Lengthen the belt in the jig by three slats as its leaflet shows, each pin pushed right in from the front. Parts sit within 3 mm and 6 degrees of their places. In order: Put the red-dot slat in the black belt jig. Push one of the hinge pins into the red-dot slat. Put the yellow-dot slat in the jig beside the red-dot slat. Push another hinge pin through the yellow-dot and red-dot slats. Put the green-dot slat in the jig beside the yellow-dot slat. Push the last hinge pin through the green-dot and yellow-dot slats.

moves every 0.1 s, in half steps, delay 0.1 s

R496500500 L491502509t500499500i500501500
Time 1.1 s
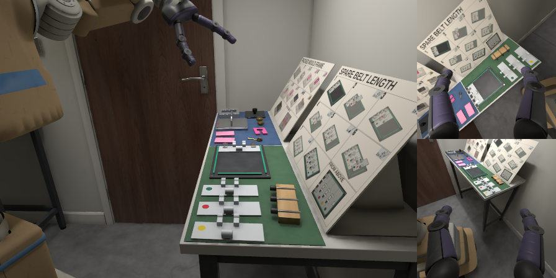C520 R433525302560546566575496434126t500426646i500574647e348508225 L499502414562572469434526429126t500575646i500426647e437466484

L491502505496498502500t500488500i500512500e494478499
L494508503489494505500e492484499
L498516500481488508500t500490500i500511500e504508500
L500522496473482511500t500493500i500511500e514526498
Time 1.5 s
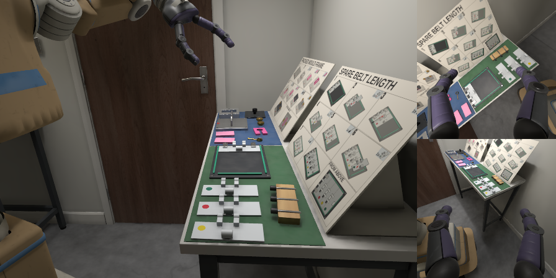C520 R433525302560546566575496434126t500426646i500574647e348508225 L499503412561572467437518424107t500562646i500438647e435464484

L499524492468480516500t500494500i500511500e508522501
L499528490466480518500t500495500i500511500
L499526488466478520500t500494500i500511500
L498526484466478522500t500493500i500511500
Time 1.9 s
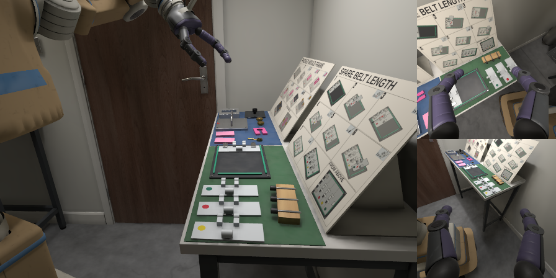C520 R433525302560546566575496434126t500426646i500574647e348508225 L500508409557571459450491414087t500555647i500451647e432464486

L500528482468480522500t500492500i500511500
L500528484469480524500t500492500i500512500
L500528482469480526500t500492500i500512500
L500530482471478528500t500492500i500512500
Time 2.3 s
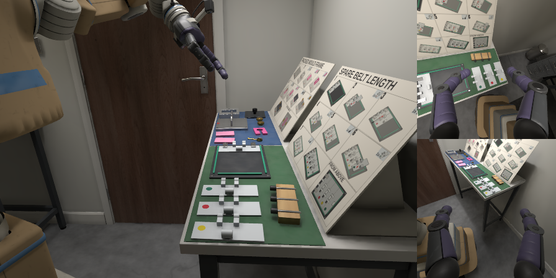C520 R434525302560546566575496434126t500426646i500574647e348508225 L501514404551571451468463413063t500545647i500465647e433465485

L500532480473478529500t500493500i500512500
L500532480475478531500t500489500i500506500
L500532480478480533500t500488500i500505500
L498532480480480533500t500488500
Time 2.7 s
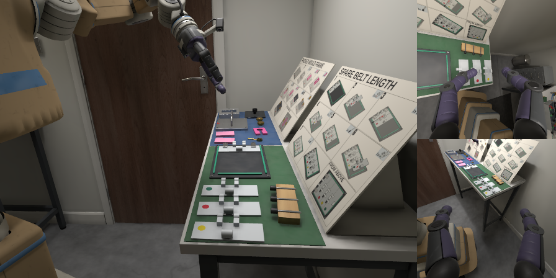C520 R434525302560546566575496434126t500426646i500574647e348508225 L502521399543572445493443418041t500532647i500475647e439470484

L497534478482478534500t500496499i500509498
L499534476484478536500t500486495i500523491
L499534476486478536500t500497500i500499500
L499536474490478535500t500499501
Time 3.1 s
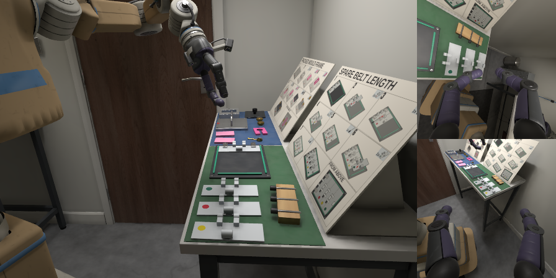C520 R434525302560546566575496434126t500426646i500574647e348508224 L502529393532575442522435427014t500520644i500490643e447480480

L499538474494476537500
L499538472497476539500
L497538472500474538500e563538434
L495540472506474536500e559522435
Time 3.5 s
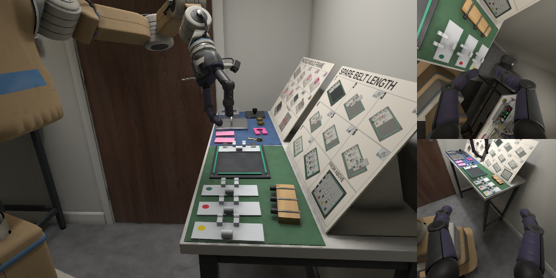C520 R434525302560546565575496434126t500426646i500574647e348508224 L502537387519581444552443436029t500523646i500478647e457489470

L497538474510474535500e558512431
L497540472512474535500e558504427
L497540472514472533500e555500423
L497542474519470528500e553494419
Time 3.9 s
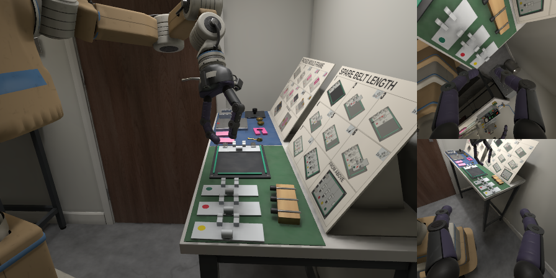C520 R434525302560546565575496434126t500426646i500574647e348508225 L502546382507588453575464445029t500523646i500477647e466490459

L497540474521468526500e550492414
L497538476525468521500e546488410
L495540476526468519500e543482404
L495538478528468515500e537482401
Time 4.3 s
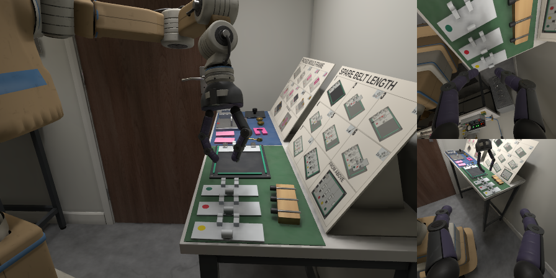C520 R434525302560546565575496434126t500426646i500574647e348508225 L502555377500595470591488460029t500523646i500477647e475487444

L498536480529468509500e529480402
L496536480529468505500e526480394
L496538484528468501500e518486395
L496540486526470499500e510492398
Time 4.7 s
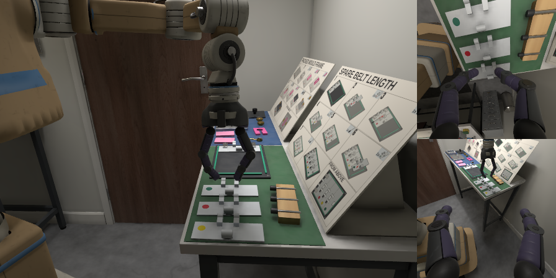C520 R434525301560546566575496434126t500426646i500574647e348508225 L503564373499600491598499481029t500523646i500477647e479483427

L497538490520478500500e502502413
L496528496e500508446
L494520503504496500500e498506464
L495510505e499502472
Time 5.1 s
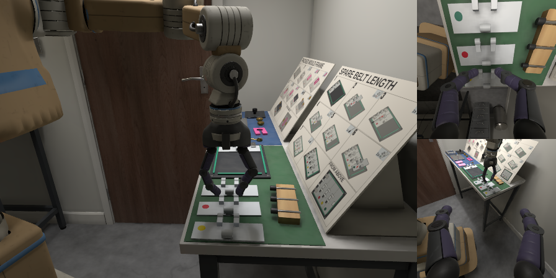C520 R433525301560545566575496434126t500426646i500574647e347508225 L503571371500600500600500492029t500523646i500477647e480483418

L494502503e497500478
Le499502478
L494500503
hold
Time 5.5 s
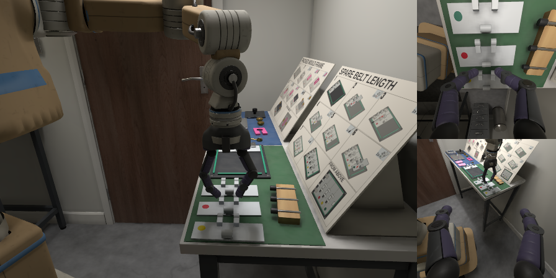C520 R433525301560545566575496434126t500426646i500574647e348508224 L503571371500600500600500492029t500523646i500477647e480482417

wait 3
L491500505
hold
hold
L495498505
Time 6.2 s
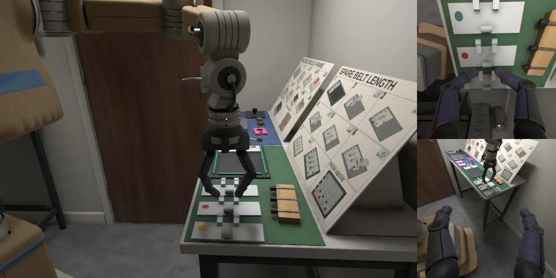C520 R433525301560545566575496434126t500426646i500574647e348508224 L503571372500600500600500492029t500523646i500477647e480482418

hold
L494502503
L496514502
L496528502498502500500e500508470
L496534502
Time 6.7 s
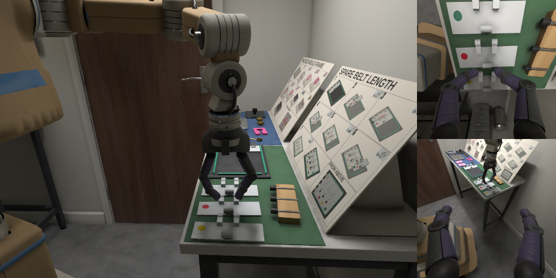C520 R433525301560545566575496434126t500426646i500574647e348508225 L503574372500600500600500492029t500523646i500477647e480483417

L496530502
L495524505
L496514504
L494508503
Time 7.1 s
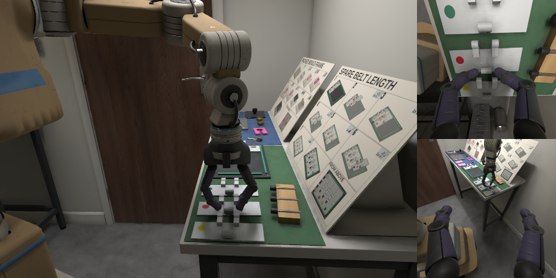C520 R433525301560545566575496434126t500426646i500574647e348508225 L503579372500600500600500491029t500523646i500477647e480486416

L494504503
hold
hold
Lt500495500i500505500
hold
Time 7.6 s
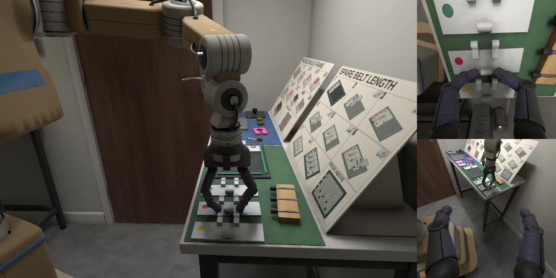C520 R433525301560545566575496434126t500426646i500574647e348508225 L503580372500600500600500491028t500522646i500478647e479486416

Lt500495500i500505500
Lt500495500i500505500
Lt500495500i500505500
Lt500496499i500506498
Lt500487494i500520491
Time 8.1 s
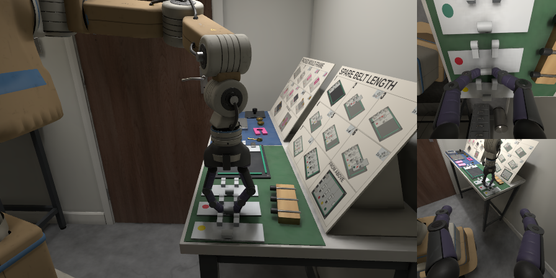C520 R433525301560545566575496434126t500426646i500574647e348508225 L503580372500600500600500491017t500517647i500483647e480486416

Lt500478489i500533482
L494496503t500476487i500536479
L494480503t500476487
L495464507
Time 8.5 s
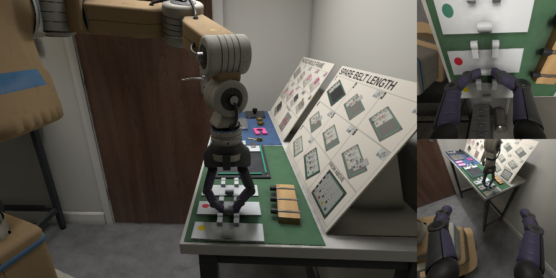C520 R433525301560545566575496434126t500426646i500574647e348508225 L503579372500600500600500491014t500515645i500485646e480485417

L499458528e502468504
L506460554e503464522
L512474581e499476542
L514490599
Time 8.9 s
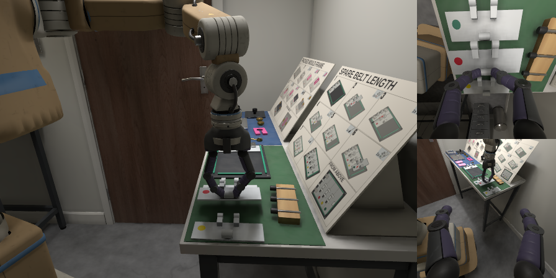C520 R433525301560545566575496434126t500426646i500574647e347508225 L505571379500600499600500491013t500515645i500485646e480478426

L515498607
L515500609
L516498605
L517496607502502500500
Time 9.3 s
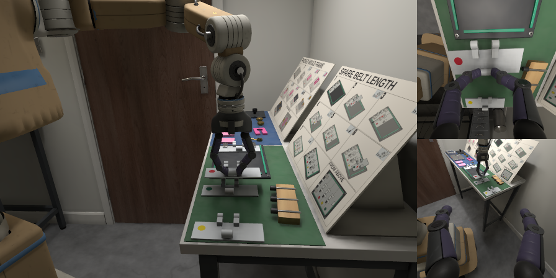C520 R433525302560545566575496434126t500426646i500574647e347508225 L509571401500600499600500491013t500515645i500485646e476477443

L516496605
L514498605
L514498605
L514498599
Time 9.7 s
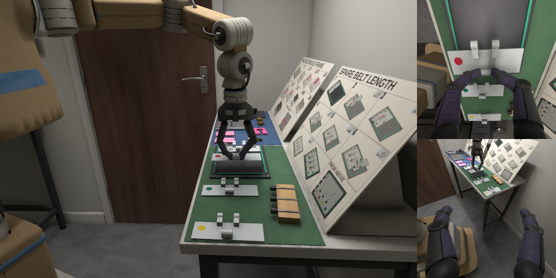C520 R434525302560546566575496434126t500426646i500574647e347508225 L513571423500600500600500490013t500515645i500485646e470477454

L512500581
L507504562
L500508536
L496510517
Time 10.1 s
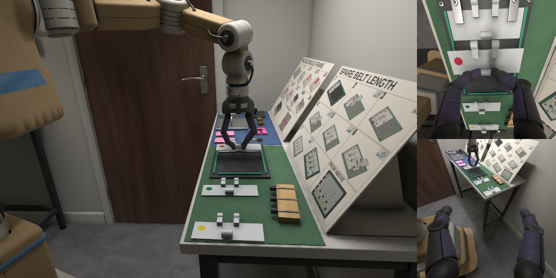C520 R434525302560546566575496434126t500426646i500574647e348508225 L516571439500600500600500490013t500515645i500485646e468477458

L495508505
L494504501
hold
hold
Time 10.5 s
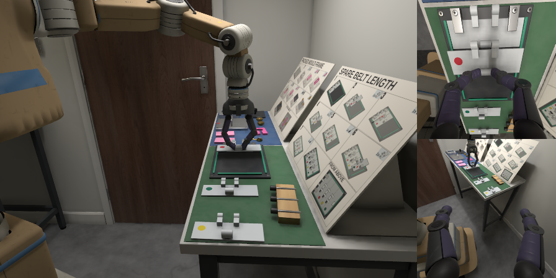C520 R434525302560546566575496434126t500426646i500574647e348508225 L516573441500600500600500490013t500515645i500485646e468478458

hold
hold
L494498499
L494496497
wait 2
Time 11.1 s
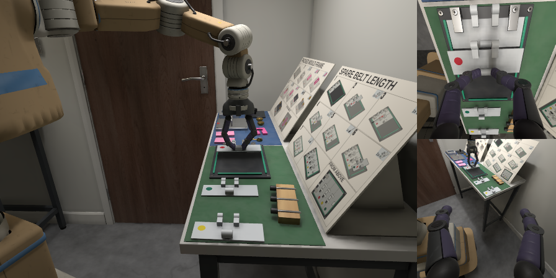C520 R434525302560546566575496434126t500426646i500574647e348508225 L516573440500600500600500490013t500515645i500485646e468478458

L494498499
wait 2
L494504501
L496508498500502500500
L496508498
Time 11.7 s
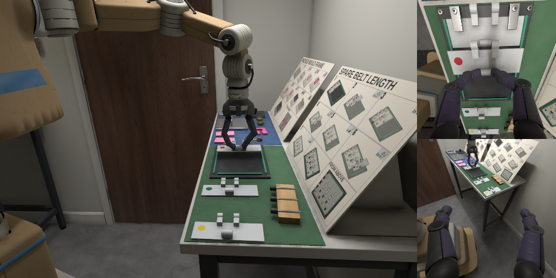C520 R434525302560546566575496434126t500426646i500574647e348508225 L516574440500600500600500490013t500515645i500485646e469479457

L494506501
L494506501
L494508501
L494510499
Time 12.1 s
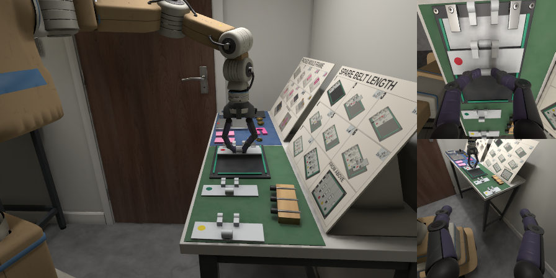C520 R434525302560546566575496434126t500426646i500574647e348508225 L517576440500600500599500489013t500515645i500485646e469480457

L494510499
L494508499
L494506501
L494502501
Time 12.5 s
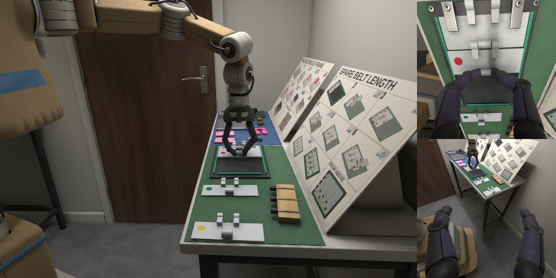C520 R434525302560546566575496434126t500426646i500574647e348508225 L516578440500600500599500489013t500515645i500485646e469481456

L496500500
hold
hold
hold
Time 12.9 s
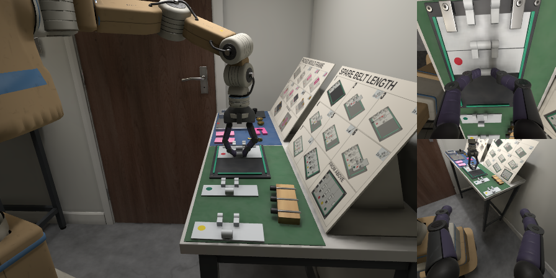C520 R434525302560546566575496434126t500426646i500574647e348508225 L517579440500600500599500489014t500515645i500484646e469481456

Lt500488495i500519492
Lt500501500i500501500
Lt500502500i500498500
Lt500504500i500497500
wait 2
Li500499500
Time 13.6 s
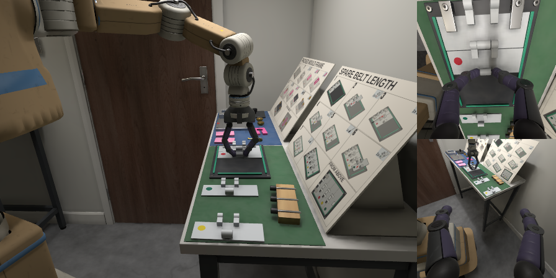C520 R434525302560546566575496434126t500426646i500574647e348508225 L517579440500600500599500489022t500519645i500481646e469481456

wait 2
L492496499
L492490499
L494482501
L497472490504508496500t500501500
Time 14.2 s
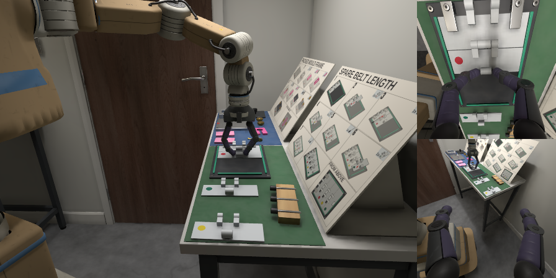C520 R434525302560546566575496434126t500426646i500574647e348508225 L517577440500600500599500489023t500519645i500480646e469480457

L501462474507524491500t500502500i500499500
L505464453511542487500
L506480435512558484500
L509494424516568480500
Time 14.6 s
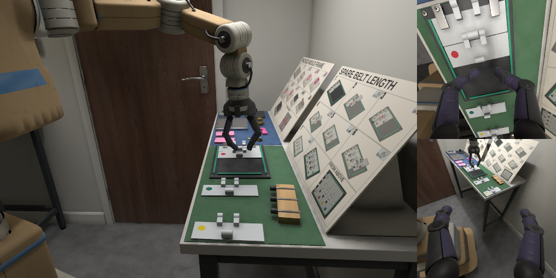C520 R434525302560546566575496434126t500426646i500574647e348508225 L519571431510599505592493462025t500521645i500479646e470476456

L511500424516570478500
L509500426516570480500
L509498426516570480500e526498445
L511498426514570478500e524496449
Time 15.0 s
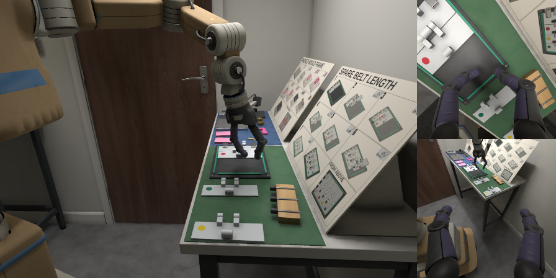C520 R434525302560546566575496434126t500426646i500574647e348508225 L523571415528596507559489420026t500521645i500479646e473475449

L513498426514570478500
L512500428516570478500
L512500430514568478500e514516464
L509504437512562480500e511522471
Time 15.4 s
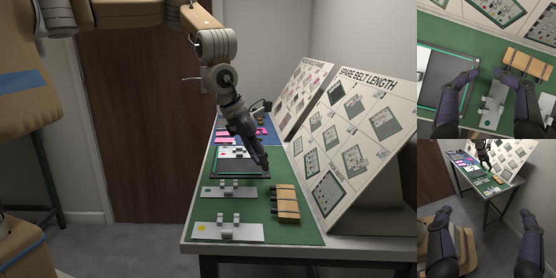C520 R433525301560546566575496434126t500426646i500574647e348508224 L527571399544590498510494401026t500521645i500479646e476475443

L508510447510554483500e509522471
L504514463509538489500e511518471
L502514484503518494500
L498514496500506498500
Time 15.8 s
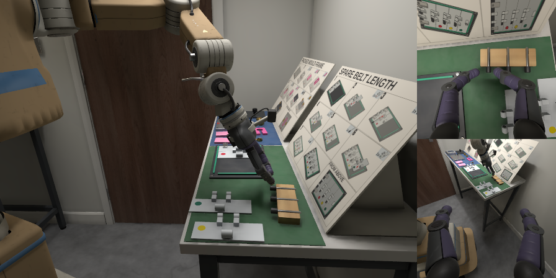C520 R433525301560546566575496434126t500426646i500574647e348508225 L529574390550586491481500402026t500521645i500479646e477478440

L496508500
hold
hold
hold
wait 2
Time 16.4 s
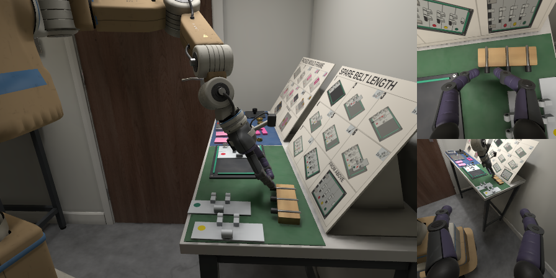C520 R433525301560546566575496434126t500426646i500574647e348508225 L529575390550586490480500402026t500521645i500479646e477479440

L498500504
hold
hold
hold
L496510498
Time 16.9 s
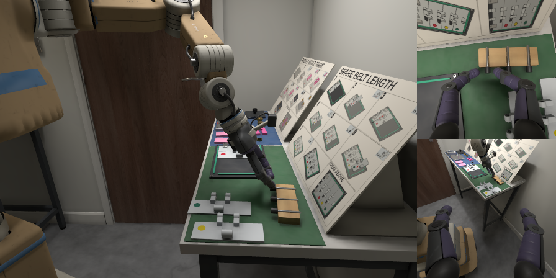C520 R433525302560546566575496434126t500426646i500574647e348508225 L529575390550586490481500402026t500521645i500479646e477479440

L496520496
L496520496
L496512500e504522479
L496508502e502520486
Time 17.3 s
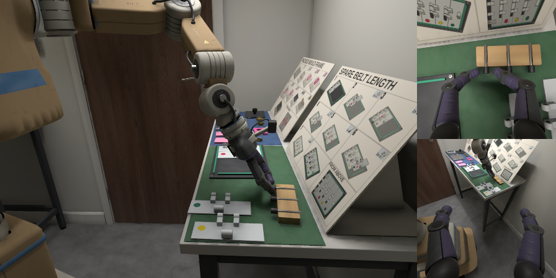C520 R434525301560546566575496434126t500426646i500574647e348508225 L529579389550586490480500402026t500521645i500479646e477482439

L496504502500500498500e502518486
Le502516486
hold
hold
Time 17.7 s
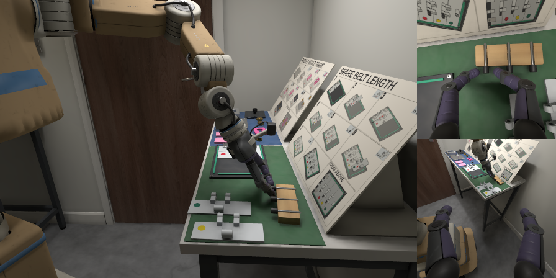C520 R433525302560546566575496434126t500426646i500574647e348508225 L529580390551586490480500402026t500521645i500479646e477484440

Lt500496500i500504500
hold
Li500504500
Lt500497500i500504500
Lt500497500i500504500
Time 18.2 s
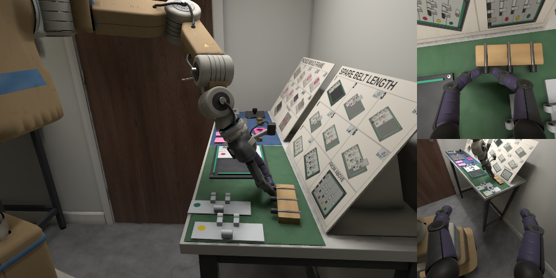C520 R433525302560546566575496434126t500426646i500574647e348508225 L529580390551586490480500402018t500517645i500483646e477484440

Lt500497500i500504500
Lt500497500i500504500
Lt500497500i500504500
Lt500496500i500505500
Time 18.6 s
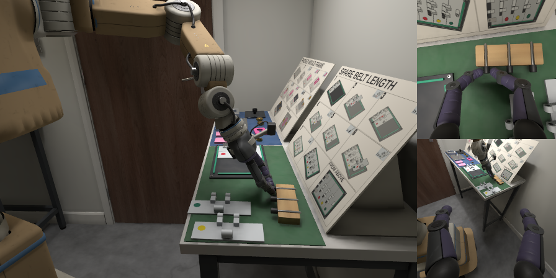C520 R433525302560546566575496434126t500426646i500574647e348508225 L529580390551586490480500402010t500514645i500487647e477484440

Lt500499500i500504499
Lt500495498i500509496
Lt500491496i500515493
L496496502i500515493
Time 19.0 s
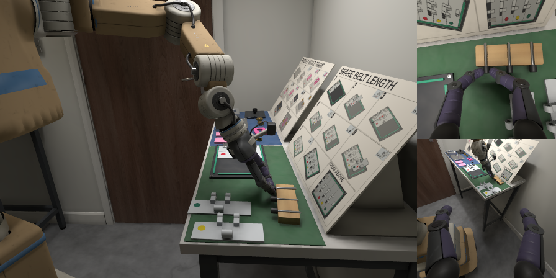C520 R433525302560546566575496434126t500426646i500574647e348508225 L529580390551586490480500402008t500513646i500489646e477484440

L496480502t500489495i500516493
L493464509
L478464537500498502500
L464476569t500490496
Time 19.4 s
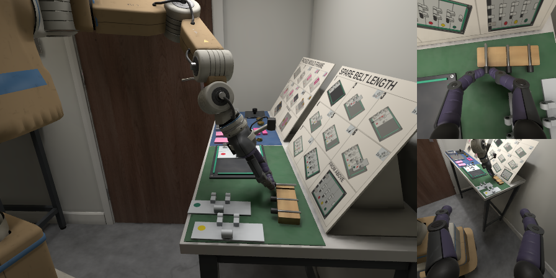C520 R434525301560545566575496434126t500426646i500574647e348508225 L528575391551586490480500402006t500512645i500489646e475480444

L454488590500496504500
L451496598502496504500
L449500599502496504500
L451500596500496504500
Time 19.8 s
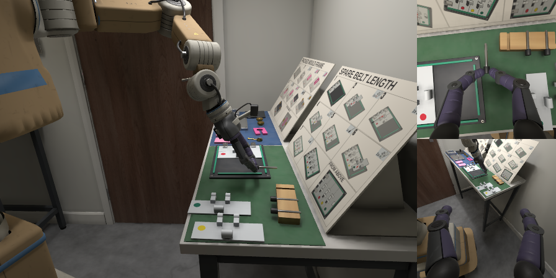C520 R433525302560545566575496434126t500426646i500574647e347508225 L519573410549587492483500401006t500512645i500489646e465479462

L451498598500496504500
L451498598500496504500
L449498599500496504500
L449498597500496504500
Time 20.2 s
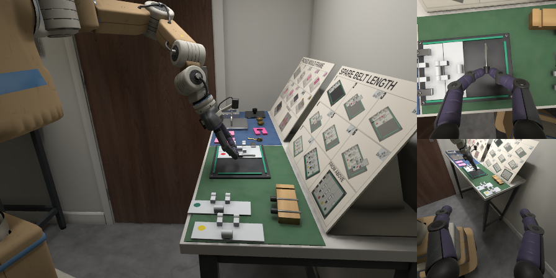C520 R434525302560546566575496434126t500426646i500574647e348508225 L509573431547588493486500401006t500512645i500489646e447480480

L451500594500496504500
L450502592500496504500
L459510577500496504500
L470518554
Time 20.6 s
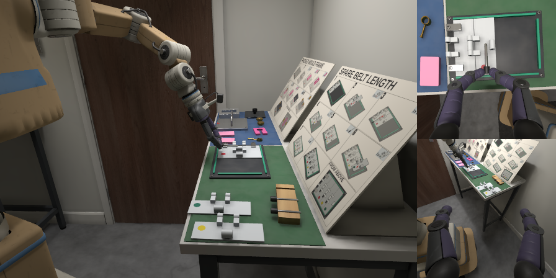C520 R433525302560546566575496434126t500426646i500574647e348508225 L498573450545589495489500401006t500512645i500489646e428481488

L483520528
L493518511
L496512500
L496506498
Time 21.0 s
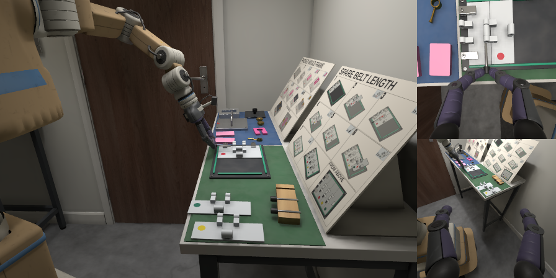C520 R434525302560546566575496434126t500426646i500574647e348508225 L496577456544590495490500401006t500512645i500489646e427481488

Le533494490
hold
hold
hold
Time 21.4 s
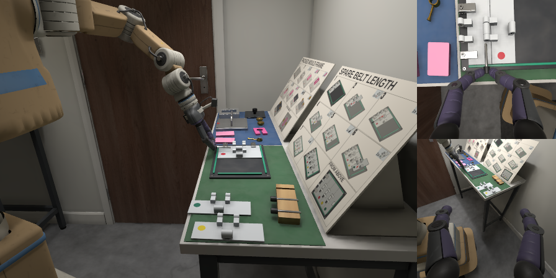C520 R434525302560546566575496434126t500426646i500574647e348508225 L496578455544590495490500401006t500512645i500489646e428480488

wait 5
L500500498502500498500
L504502496502500496500
L505502495
L506500499500502498500
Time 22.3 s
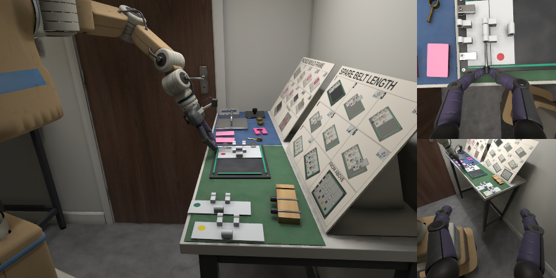C520 R434525302560546566575496434126t500426646i500574647e348508225 L497578455545589496490500401006t500512645i500489646e429480488

L504500500
L502500498
L500498498
L498498500
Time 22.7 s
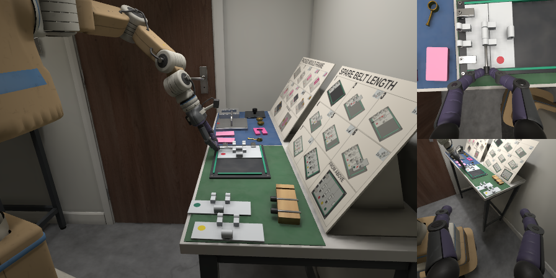C520 R434525302560546566575496434126t500426646i500574647e348508225 L498578455546589495489500401006t500512645i500489646e430480487

hold
hold
L502500500500498496500t500491496i500513494
L508500499499498494500t500492497i500512496
